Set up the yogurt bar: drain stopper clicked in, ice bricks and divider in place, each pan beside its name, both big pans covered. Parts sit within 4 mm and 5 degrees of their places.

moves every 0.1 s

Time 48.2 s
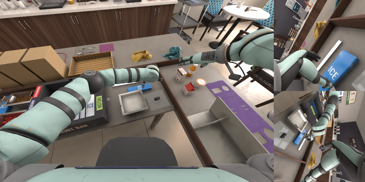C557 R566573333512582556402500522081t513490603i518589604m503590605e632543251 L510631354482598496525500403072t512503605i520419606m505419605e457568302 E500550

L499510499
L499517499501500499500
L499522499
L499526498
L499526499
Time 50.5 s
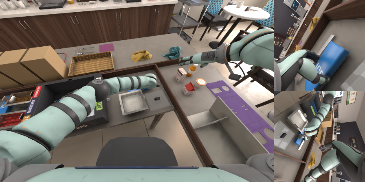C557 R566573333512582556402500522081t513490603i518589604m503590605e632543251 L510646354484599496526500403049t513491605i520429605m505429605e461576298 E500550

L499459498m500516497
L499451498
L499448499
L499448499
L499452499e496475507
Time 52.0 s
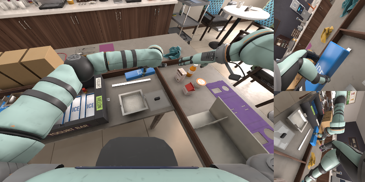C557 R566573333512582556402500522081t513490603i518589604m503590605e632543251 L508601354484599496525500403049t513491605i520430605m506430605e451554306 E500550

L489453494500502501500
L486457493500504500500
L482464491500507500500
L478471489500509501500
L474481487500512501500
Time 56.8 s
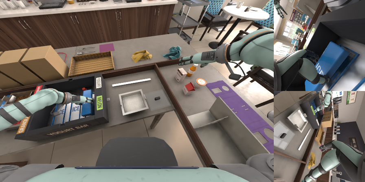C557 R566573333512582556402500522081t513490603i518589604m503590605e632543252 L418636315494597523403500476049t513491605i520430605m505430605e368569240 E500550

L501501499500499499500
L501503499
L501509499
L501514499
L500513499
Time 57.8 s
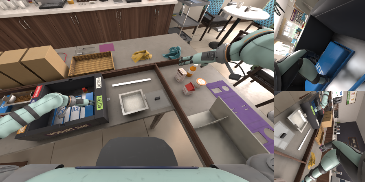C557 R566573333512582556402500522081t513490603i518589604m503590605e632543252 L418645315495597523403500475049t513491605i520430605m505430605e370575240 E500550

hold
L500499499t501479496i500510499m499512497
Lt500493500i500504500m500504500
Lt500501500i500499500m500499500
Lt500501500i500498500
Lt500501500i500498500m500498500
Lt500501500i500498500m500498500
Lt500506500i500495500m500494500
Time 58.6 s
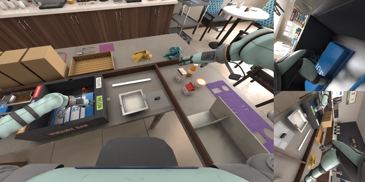C557 R566573333512582556402500522081t513490603i518589604m503590605e632543252 L418645315494597523403500475055t513495604i520427605m505427606e370576240 E500550

Lt500507500i500493500m500493500
Lt500505500i500496500m500496500
hold
L500498499
L500494499t500499500
L500489499499500500500
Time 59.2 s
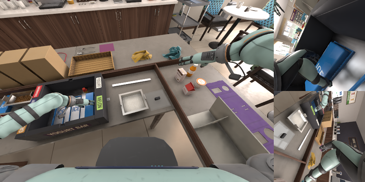C557 R566573333512582556402500522081t513490603i518589604m503590605e632543252 L418645315494597523403500475067t512501604i520422605m505421606e370575240 E500550

L500478499
L500468500
L501461500
L501456499
L500454499
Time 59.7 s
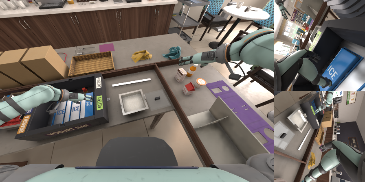C557 R566573333512582556402500522081t513490603i518589604m503590605e632543252 L419630315494597522403500475066t513500604i520422605m505421606e367562240 E500550

L500455499
L501458499
L500462499
L500472499
L500483499
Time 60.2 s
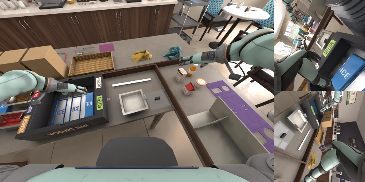C557 R566573333512582556402500522081t513490603i518589604m503590605e632543252 L419607315494597522403500475066t513500604i520422605m505421606e366546239 E500550

L500491500
hold
L500499499
hold
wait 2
B500501500
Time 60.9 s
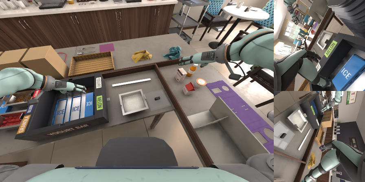C557 R566573333512582556402500522081t513490603i518589604m503590605e632543252 L419605315494597522403500475066t513500604i520422605m505421606e366545239 E500550

B500505501
B499510502
B498516503
B498521504
B497526504
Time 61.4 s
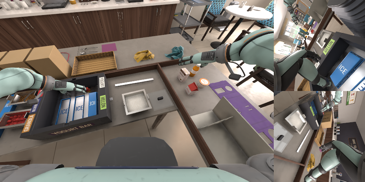C557 R566573333512582556402499522081t513490603i518589604m503590605e631543252 L418605315494597522403500475066t513500604i520422605m505421606e365545239 E500550

B497531505
B496536506
B496541507
B496545508
B495549508
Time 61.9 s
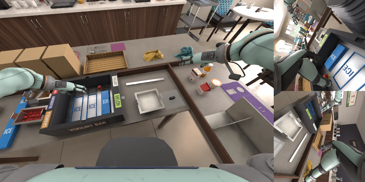C557 R566573333512582556402499522081t513490603i518589604m503590605e629543252 L418604315494597522403500475066t513500604i520422605m505421606e362545238 E500550

B494553509
B494556510
B494560510
B493563510
B493565511
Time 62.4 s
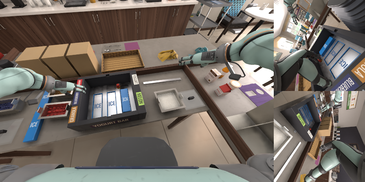C557 R566573333512582556402500522081t513490603i518589604m503590605e632543252 L418605315494597522403500475066t513500604i520422605m505421606e365545239 E500550

B493567512
B493569512
B492571512
B492572512
B492573512
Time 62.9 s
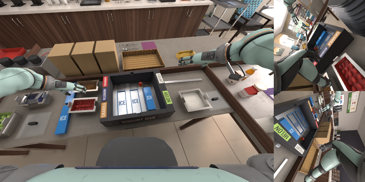C557 R566573333512582556402500522081t513490603i518589604m503590605e632543251 L419605315494597522403500475066t513500604i520422605m505421606e366545239 E500550

B492573512
B493572512
B493572512
B492571512
B492570512
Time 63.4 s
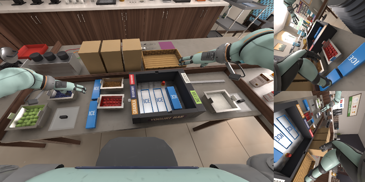C557 R566573333512582556402500522081t513490603i518589604m503590605e628543252 L419605315495597522403500475066t513500604i520422605m505421606e362545238 E500550

B493568512
B493566511
B493563511
B494560510
B494557510
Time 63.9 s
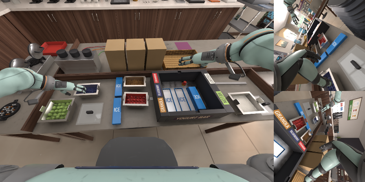C557 R566573333512582556402500522081t513490603i518589604m503590605e629543252 L419605315495597522403500475066t513500604i520422605m505421606e363545238 E500550

B494554509
B495550508
B495546508
B496542507
B496537506
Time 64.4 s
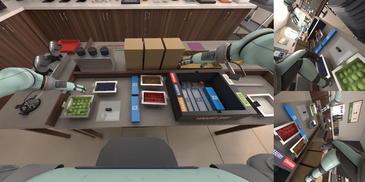C557 R567573333512582556402500522081t513490603i518589604m503590605e633543252 L419605315495597522403500475066t513500604i520422605m505421606e366545239 E500550

B497532505
B497527505
B498522504
B498517503
B499512502
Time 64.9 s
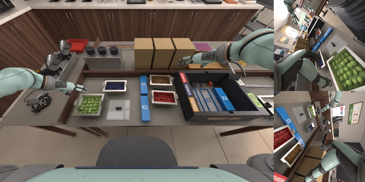C557 R567573333512582556402500522081t513490603i518589604m503590605e633543252 L419605315495597522403500475066t513500604i520422605m505421606e367545239 E500550

B499506501
hold
hold
hold
hold
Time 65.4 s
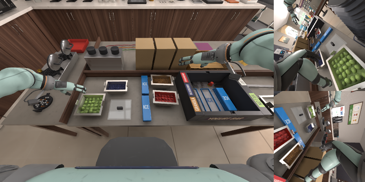C557 R566573333512582556402500522081t513490603i518589604m503590605e632543252 L419605315494597522403500475066t513500604i520422605m505421606e365545239 E500550

hold
R494501502 L502493502502500500500
R490506505499499500500 L508486506505501501500
R482513511498498500500 L515476513508501502500
R474519516498497500500 L520466519511501503500
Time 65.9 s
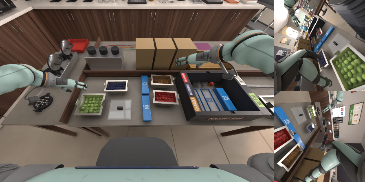C557 R562576336511583555402500520081t513490603i518589604m503590605e630549258 L422599319493595529403500476066t513500604i520422605m505421606e366544241 E500550

R468522519497496501500 L523461522513502503500
R466523520497496501500 L524460523514502503500
R465524520498496500500 L524461522514502503500
R464524519498496500500 L522464519513501502500
R465524519497496500500 L516473514510501501500
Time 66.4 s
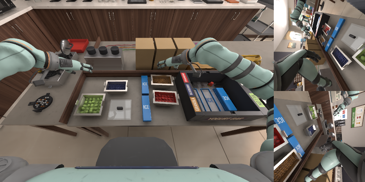C557 R543590347507586551401501513081t513490603i518589604m503590605e617563277 L435578331489585551402500479066t513500604i520422605m505421606e368546252 E500550

R466524520497496501500 L510482508506501501500
R466525520498496501500 L505491503
R467527519498497501500 L502497500501500500500
R470529517498497500500 L500498499
R473531516498496500500
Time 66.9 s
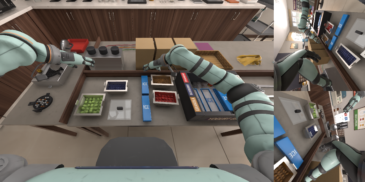C557 R525606359503589546400501505081t513490603i518589604m503590605e599573290 L437574334488582556402500480066t513500604i520422605m505421606e370547255 E500550

R476532514498497501500
R480531512498498501500
R487524509499498501500
R492514505
R497506501500500500500
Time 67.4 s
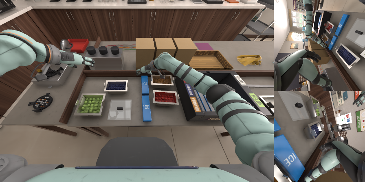C557 R515620364500591543400500501081t513490603i518589604m503590605e586579293 L437574334489582556402500480066t513500604i520422605m505421606e370547255 E500550

hold
hold
hold
hold
R502498500 L501499499
L502499499
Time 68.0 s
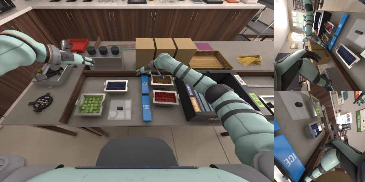C557 R514621365500591542400500501081t513490603i518589604m503590605e585579294 L437574334489582556402500480066t513500604i520422605m505421606e370547255 E500550

hold
hold
hold
R501505499
R501514499
R501522499
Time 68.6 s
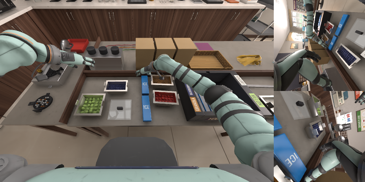C557 R515623365500591542400500501081t513490603i518589604m503590605e585581293 L438574334489582556402500480066t513500604i520422605m505421606e370547255 E500550

R501529499500499500500
R501532498
R501532498
R501531499
R501528499
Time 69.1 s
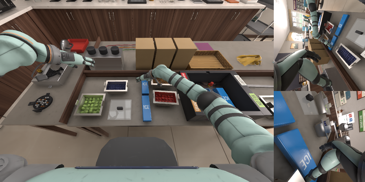C557 R515640365500591542400500500081t513490603i518589604m503590605e579589290 L438574334489582556402500480066t513500604i520422605m505421606e370547255 E500550

R501520499
R501511499
R500504498
R501500498
Rt500501500
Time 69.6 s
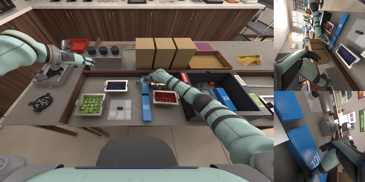C557 R515648365500591542400500500081t512489603i518589604m503590605e576591289 L438574334489582556402500480066t513500604i520422605m505421606e370547255 E500550

hold
Ri500498501m500497500
Ri500492501m500492500
Rt500506501i500493501m500499500
Rt500515502i500497501m500498500
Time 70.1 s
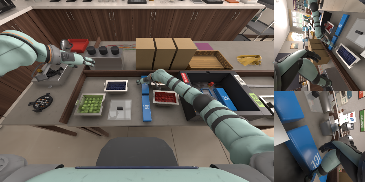C557 R515648365500591542400500500080t513491603i518582606m503585605e576591289 L438574334489582556402500480066t513500604i520422605m505421606e370547255 E500550

Rt501525502i500493502m500495500
Rt501532500i499485503m500491501
Rt501526499i499485502m500492501
Rt500489499i500505498m500498500
Rt500485498i501502497
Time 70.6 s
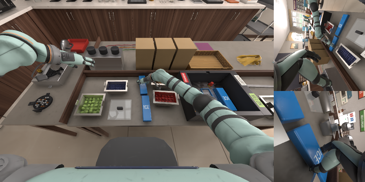C557 R515648365500591542400500500053t512512606i517577608m504577606e576591289 L438574334489582556402500480066t513500604i520422605m505421606e370547255 E500550

Rt500484498i501503496
Rt500494499i500501498
Rt500501500i500500501
Ri500499501
hold
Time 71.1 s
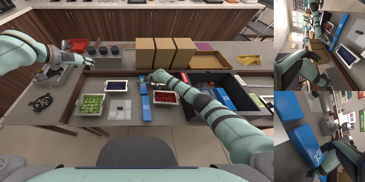C557 R515648365500591542400500500067t512499604i518579605m504578606e576591289 L438574334489582556402500480066t513500604i520422605m505421606e370547255 E500550

hold
Rt500506500i500495500m500495499
Rt500512500i500489500m500489499
Rt500512500i500489500m500488500
Rt500504500i500498500m500501500
Rt501514500i499494500m500501500
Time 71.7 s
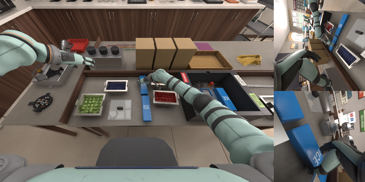C557 R515648365500591542400500500053t513507604i518571605m504573605e576591289 L438574334489582556402500480066t513500604i520422605m505421606e370547255 E500550

Rt502524497i499487499m500496499
R500495499t502525496i499485499m500493499
R501490499t502527494i500479497m500488498
R501479499
R501466499
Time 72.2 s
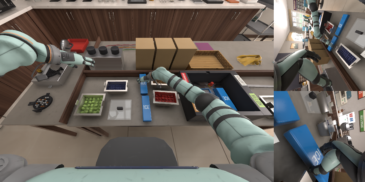C557 R515644365500591542400500500049t513510605i518571605m503572605e578590289 L438574334489582556402500480066t513500604i520422605m505421606e370547255 E500550

R501454499
R500448499
R501449499
R501451499
R500458499
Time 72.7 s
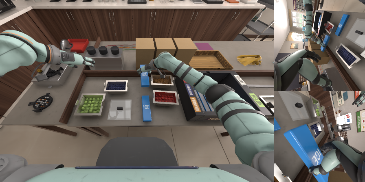C557 R515617365500590543400500500049t513509605i518571605m504572605e586579293 L438574334489582556402500480066t513500604i520422605m505421606e370547255 E500550

R500470499
R501483498
R501492499
hold
hold
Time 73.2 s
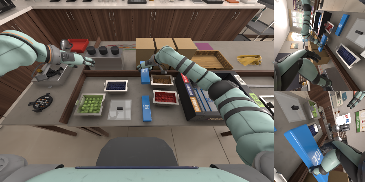C557 R515611365500591542400500500049t513509605i518571605m504572605e587575295 L438574334489582556402500480066t513500604i520422605m505421606e370547255 E500550

hold
R501498498
R502498498
R507498496
R515498493
R528498489499501500500
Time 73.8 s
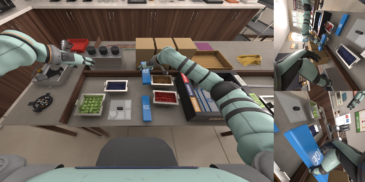C557 R517611364500591542400500500049t513509605i518571605m504572605e590576293 L438574334489582556402500480066t513500604i520422605m505421606e370547255 E500550

R540497485
R547498482499500501500 L501498498
R549498481498500501500
R549498481
R549498482499501500500
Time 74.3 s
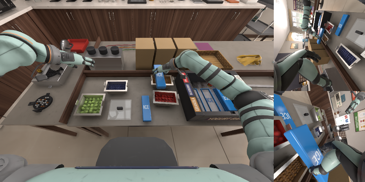C557 R542611355500591541400499501049t513509605i518571605m504572605e608575281 L437574334489582556402500480066t513500604i520422605m505421606e369547255 E500550

R550499482498501500500
R550499481t500528494m500490499
R549498481499501500500
R549498481499501500500
R549498481498501500500
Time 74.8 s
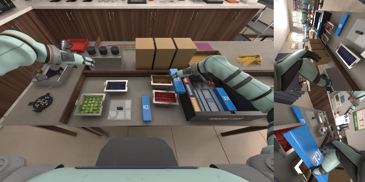C557 R569612345500592539400499502049t512509605i518571605m504572605e623570264 L437574334489582556402500480066t513500604i520422605m505421606e369547255 E500550

R549498482
R549499482
R549499482499501500500
R548499482498501500500
R546501482
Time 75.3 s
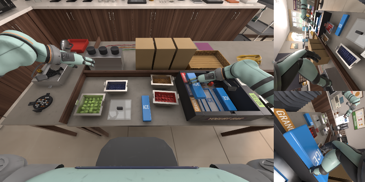C557 R595612335500593537400498504049t511509605i518571605m504572605e631564250 L437574334489582556402500480066t513500604i520422605m505421606e369547255 E500550

R540507484t503528494i499480497
R533514487e502501491
R525523490499501499500e500506496
R517531493
R509537496499500500500
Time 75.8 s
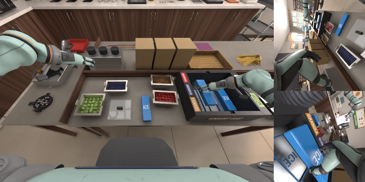C557 R612623329500593536400499504049t512509605i518571605m504572605e632567244 L437574334488582556402500480066t513500604i520422605m505421606e369547255 E500550

R503538497
R500530498
R499518498
R499507498
hold
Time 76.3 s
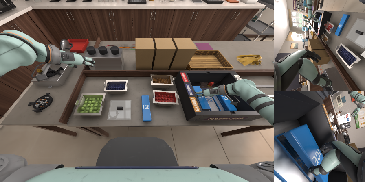C557 R613638328500594535400498504049t513509605i518571605m504572605e628576246 L437574334488582556402500480066t513500604i520422605m505421606e369547255 E500550

R499497499
hold
hold
hold
R499497499
R498497499
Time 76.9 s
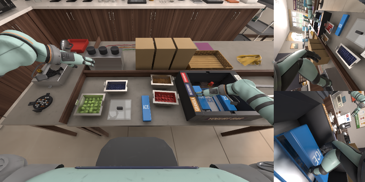C557 R613638328500594535400498504049t513509605i518571605m504572605e628576246 L437574334488582556402500480066t513500604i520422605m505421606e369547255 E500550

hold
hold
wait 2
R499499499500500499500
R499501500
R499502500500500499500
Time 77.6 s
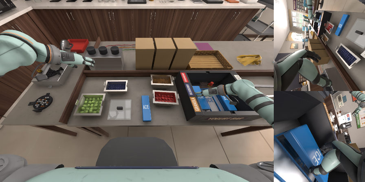C557 R612639329501594535400499504049t513509605i518571605m504572605e628576246 L437574334488582556402500480066t513500604i520422605m505421606e369547255 E500550

R499507500
R499512500501500499500
R500511499
R500507499
R499504499
